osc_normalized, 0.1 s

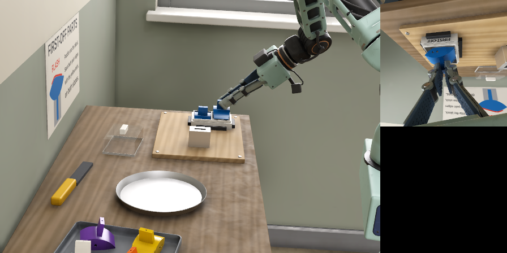R 428 -449 905, 73 -3 -68, -18 96 -23, 7. Base. Camera 215 1124 1427, 18 -92 -36, -98 -21 5

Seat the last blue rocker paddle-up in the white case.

[0.003, 0.001, -0.020, 0.000, 0.000, 0.000, 1.00, 0.000, 0.000, 0.000]
